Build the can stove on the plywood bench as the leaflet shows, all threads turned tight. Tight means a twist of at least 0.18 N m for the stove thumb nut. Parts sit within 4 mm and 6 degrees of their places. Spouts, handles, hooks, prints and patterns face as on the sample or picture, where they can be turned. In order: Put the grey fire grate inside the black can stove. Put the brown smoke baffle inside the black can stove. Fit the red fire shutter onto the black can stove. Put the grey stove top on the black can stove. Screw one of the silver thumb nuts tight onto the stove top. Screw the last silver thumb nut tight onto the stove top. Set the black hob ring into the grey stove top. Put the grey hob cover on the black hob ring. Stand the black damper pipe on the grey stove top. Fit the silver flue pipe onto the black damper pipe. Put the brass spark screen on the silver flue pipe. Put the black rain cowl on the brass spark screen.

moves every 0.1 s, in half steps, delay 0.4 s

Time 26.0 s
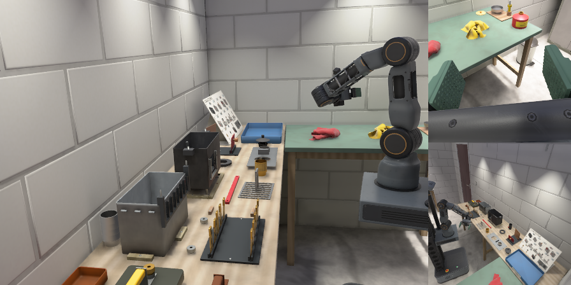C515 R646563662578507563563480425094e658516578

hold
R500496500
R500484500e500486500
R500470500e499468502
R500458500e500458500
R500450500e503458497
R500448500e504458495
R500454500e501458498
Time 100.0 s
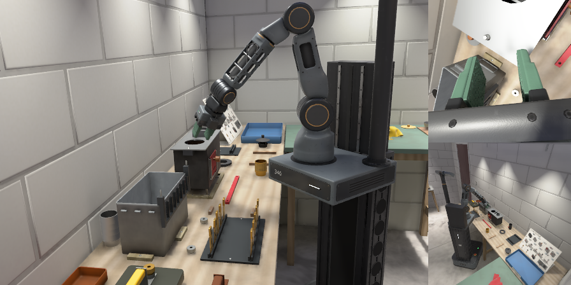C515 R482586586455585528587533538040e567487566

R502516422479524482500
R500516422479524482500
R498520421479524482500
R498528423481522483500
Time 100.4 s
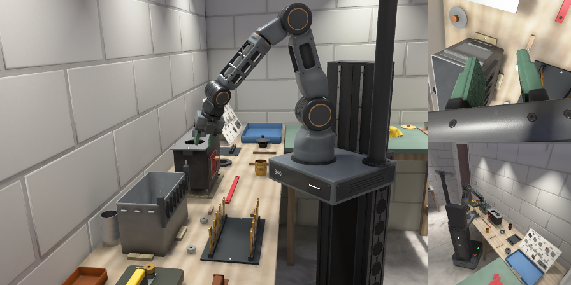C515 R484589569471593522595525516040e563487563

R498548434482520485500
R498568444485516488500
R499580461488512492500
R499586472491508495500
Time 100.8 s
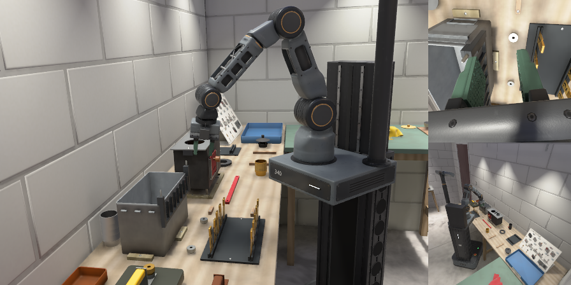C515 R484594552487599511599513496040e556490559

R500586483495506496500
R500586487497504497500
R499584491
R499582496498502499500
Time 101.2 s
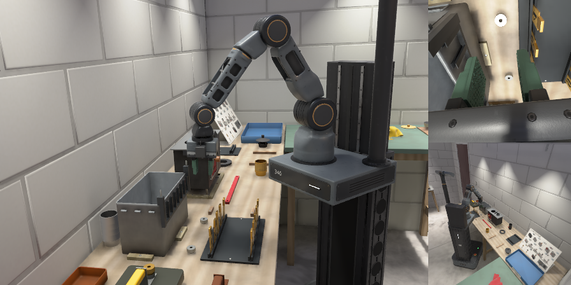C515 R484609541497600502599503484040e544496554

R501574498
R500562500
R500544500
R500530500
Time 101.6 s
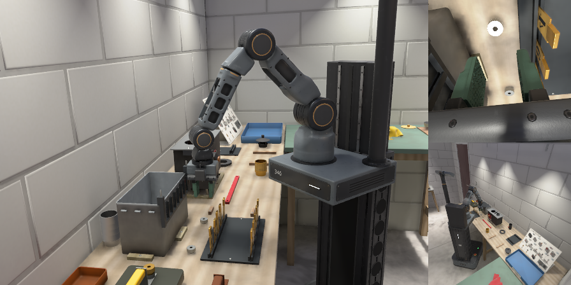C515 R484627539499600500598501481040e531505550

R500514500
R500504500
hold
hold
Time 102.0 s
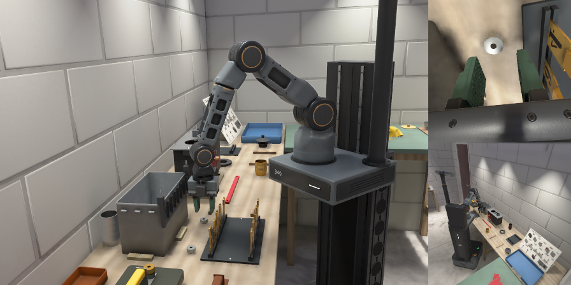C515 R484639538499600500598501481040e523514548

R499510504
R495522507
R495534509
R494540506
R499534504
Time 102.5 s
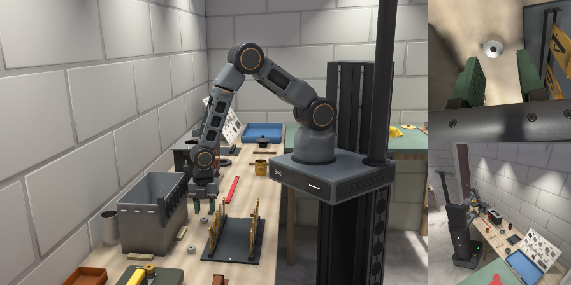C515 R484641538499600500598501481040e522515548

R499524502
R500512500
hold
hold
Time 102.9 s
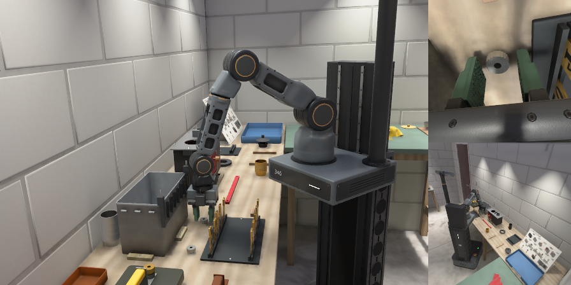C515 R483648540499600500598501481040e519520548

R500500500500500500473
hold
hold
hold
hold
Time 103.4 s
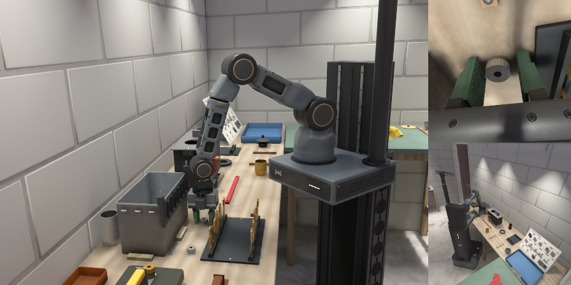C515 R483650540499600500598501481040e517523548

hold
hold
hold
hold
hold
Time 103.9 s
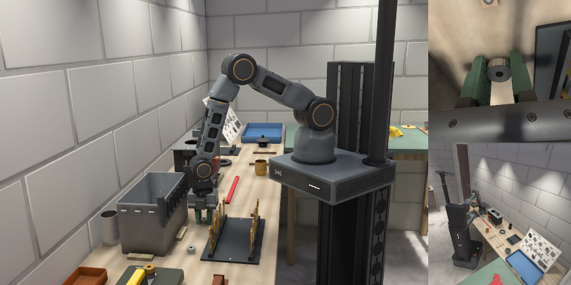C515 R483650540499600500598501481025e517523548

R502486501
R503470499
R507446498
R509426499
R512408502
R516402510
R520400522
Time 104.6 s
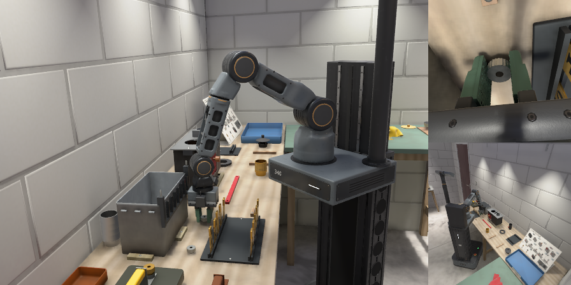C515 R483647540499600500598501481025e518520548

R523404536
R529412551
R535424563
R537438577
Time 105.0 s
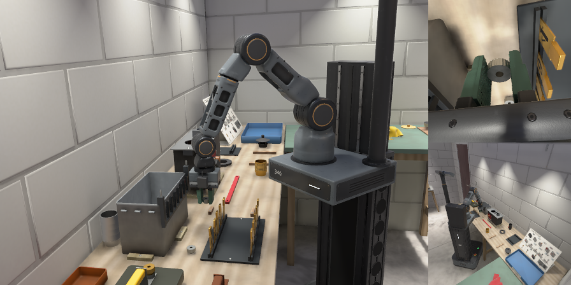C515 R486629541499600500598501481025e529507551

R538452585
R536464591
R534470597502498501500
R525474602
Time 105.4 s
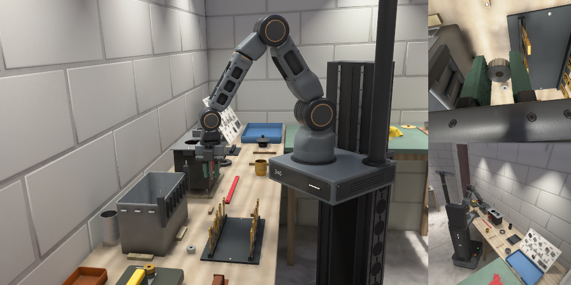C515 R492610551499600500598501481025e546494559

R518476604
R508476605501498498500
R503476605
R499476606
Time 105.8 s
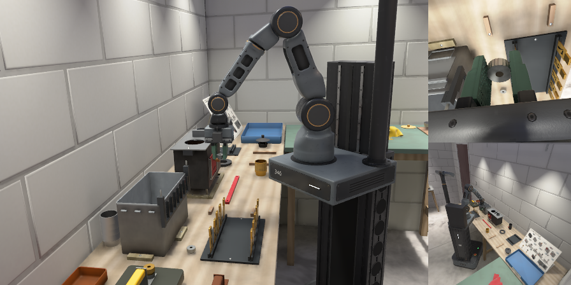C515 R500601570498600500598502481025e558489566

R494476608
R487478608
R482480606502498501500
R478480605
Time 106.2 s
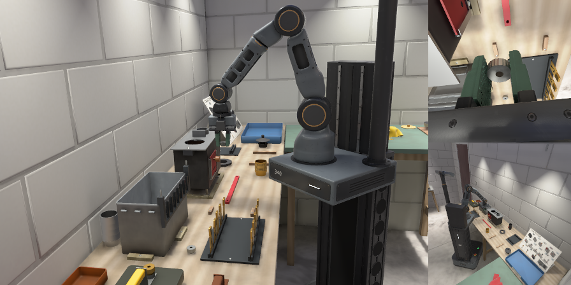C515 R503596592499600500598501482025e562488571

R473480605
R468480603
R467484601
R465486598
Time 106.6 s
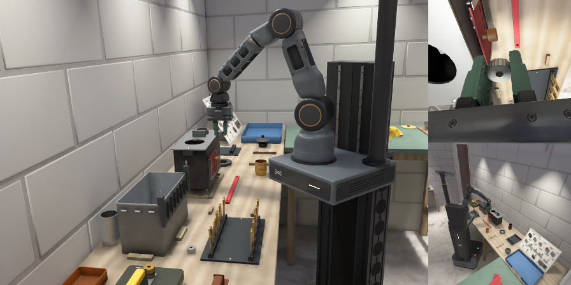C515 R501591614499600500599501483025e559490578

R465490598500498500500
R466500596
R467510592
R473524575502500501500
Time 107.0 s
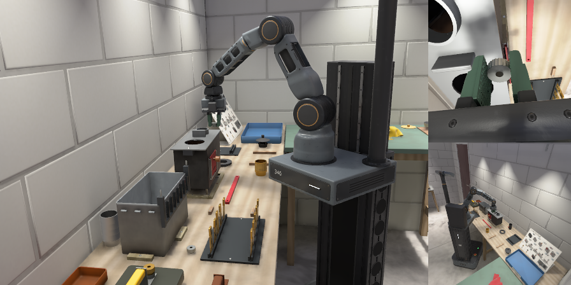C515 R495586636499600500599501483025e552495589

R480534557
R489534532
R495526513
R499514502
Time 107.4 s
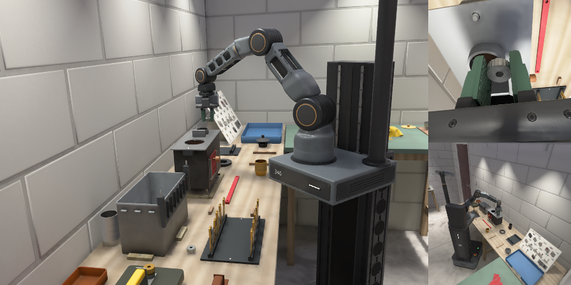C515 R488586657499600500599501484025e544505601

hold
hold
hold
R499502497
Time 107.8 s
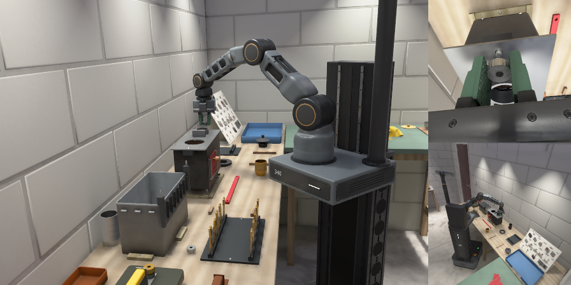C515 R485592665499600500599501484025e540513607

R498506499
R500510500
R500512500
R500512500
R500512500
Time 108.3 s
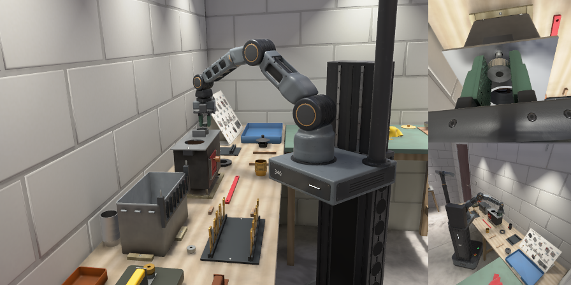C515 R485593665499600501599501484025e540513607

R500512500
R500510500
R500500500
hold
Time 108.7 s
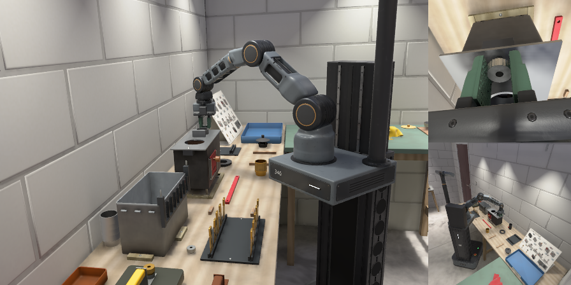C515 R485596665499600501599501484025e539514608

hold
hold
hold
hold
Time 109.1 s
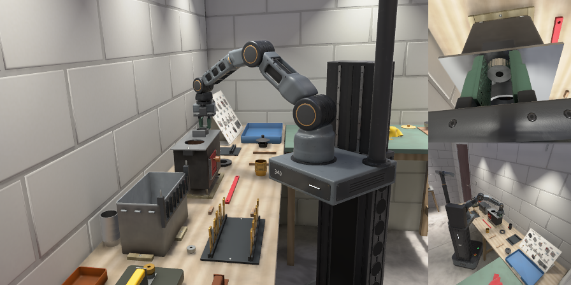C515 R485596665499600501599501484025e539514608

R500500500500518500500
R500500500500538500500
R500500500500568500500
R500500500500594500500
R500500500500604500500
R500500500498606499500
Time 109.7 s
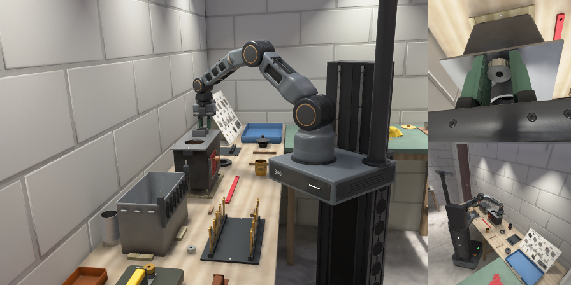C515 R485596665499600501597501475025e539514608

R500500500498608499500
R501500498498610499500
R501500498498610499500
R501500498498608499500
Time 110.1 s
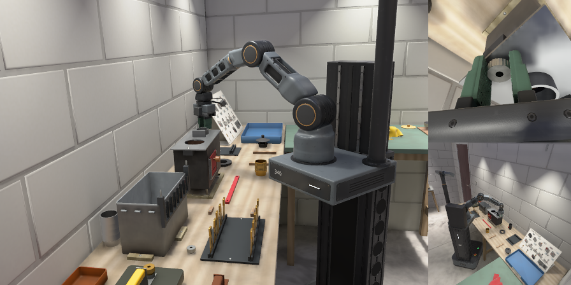C515 R485597665499600501560501420025e539514608

R501500498498608499500
R501500498498610499500
R501500498497610501500
R501500498497608501500
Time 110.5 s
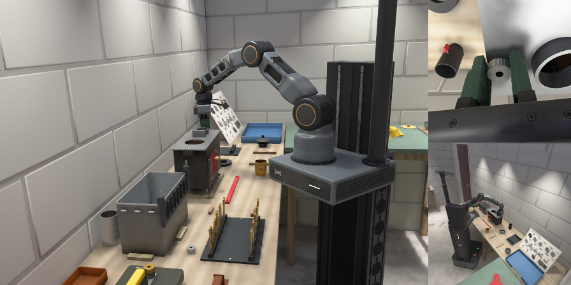C515 R485597665499600501484501401025e539514608

R501500498497608501500
R499500497499610502500
R499500497499610502500
R499500497499610502500
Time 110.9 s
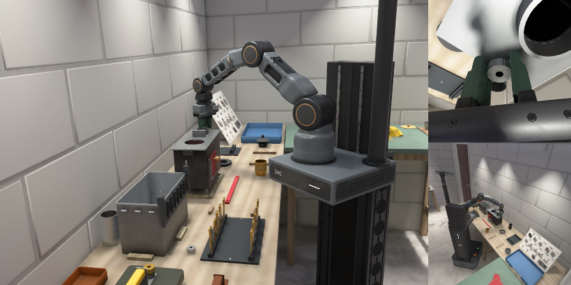C515 R485597665499600501418500443025e539514608

R499500497499608502500
R499500497499608502500
R499498497499610502500
R498498499499610502500
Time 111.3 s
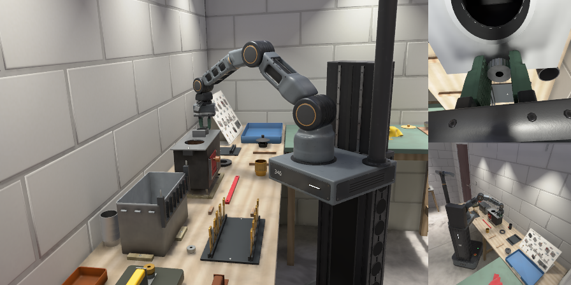C515 R485597665499600501402499520025e539514608

R498498499500608500500
R498498499500608500500
R498498499500610500500
R498498499502606501510
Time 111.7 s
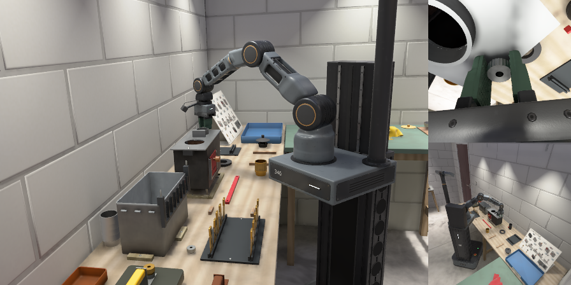C515 R485597665499600501447499585025e539514608

R498500499502582501509
R498500499500550500500
R500500500500510500500
R500500500500472500500
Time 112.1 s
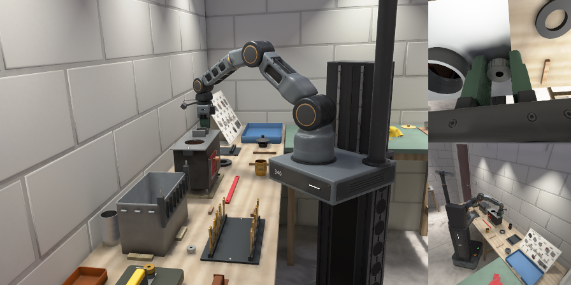C515 R485597665499600501524499597025e539514608

R500500500500434500500
R500500500500408500500
R500500500500398500500
R502500501500396500500
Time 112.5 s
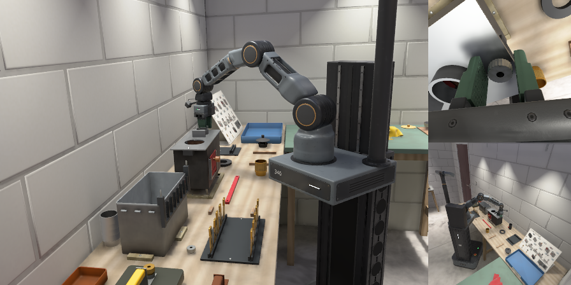C515 R485597665499600501548500588034e539514608

R500500500500394500500
R500500500500394500500
R501500498500396500500
R501500498500394500500
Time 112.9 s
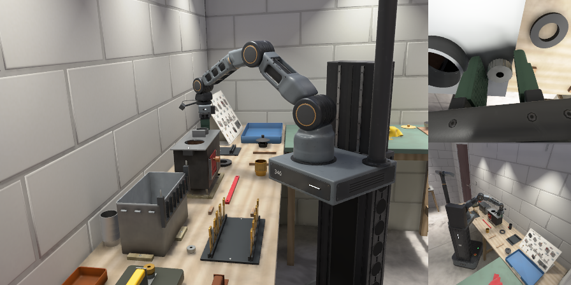C515 R485597665499600501483499599034e539514608

R500500500500394500500
R500500500500396500500
R500500500500396500500
R500500500500394500500
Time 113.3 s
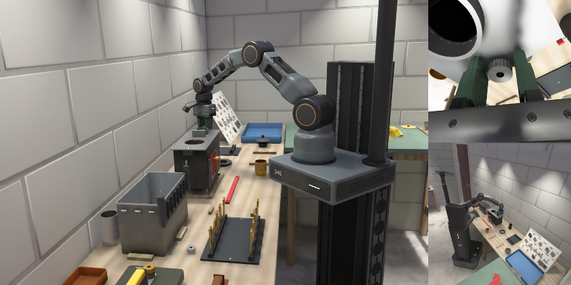C515 R485597665499600500419499558034e539514608

R500500500500394500500
R500500500500394500500
R500500500500394500500
R500500500500400500500
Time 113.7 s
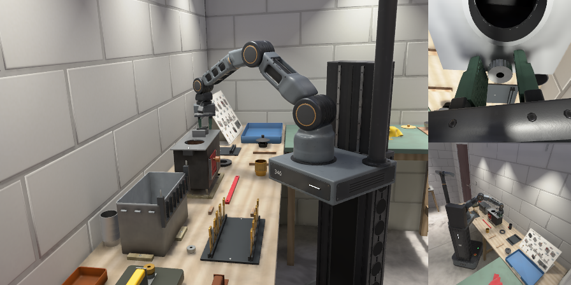C515 R485597665499600500401499485034e539514608

R500500500500424500500
R500498500500450500500
R500498500500464500500
R500500500500466500500
